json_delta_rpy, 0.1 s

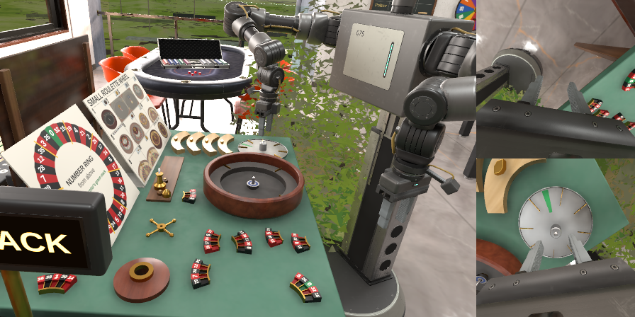R 361 -210 87, 0 0 -100, -80 -59 0, 50. L 341 402 106, 0 0 -100, 100 7 0, 49. Base. Camera 941 837 557, -37 -81 -45, -92 38 6

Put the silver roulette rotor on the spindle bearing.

{"right": {"position": {"x": 0.1, "y": 0.0, "z": -8.9}}}
